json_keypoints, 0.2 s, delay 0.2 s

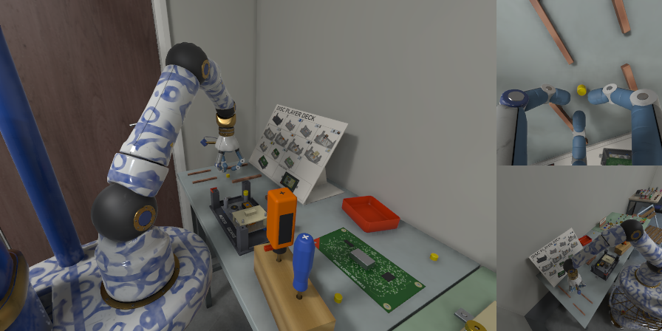R 478 297 34, -1 0 -100, 94 33 -1, 27, tips 0 -21 132, 19 10 133, -19 11 133. Base. Camera 15 -443 437, 56 73 -40, 79 -61 0
{"arm": {"points": [479.6, 297.1, 153.8, 456.4, 289.5, 34.0, 500.5, 305.1, 33.6], "thumb": [0.0, -21.3, 132.3], "index": [18.8, 10.4, 132.8], "middle": [-18.5, 10.6, 132.9]}, "base": [0.0, 0.0, 0.000]}

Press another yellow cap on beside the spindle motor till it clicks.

{"arm": {"points": [480.7, 302.2, 146.5, 457.7, 294.9, 26.6, 501.8, 309.6, 26.3], "thumb": [0.0, -21.0, 132.4], "index": [18.9, 10.4, 132.8], "middle": [-18.1, 10.7, 132.7]}, "base": [0.0, -0.2, 0.000]}
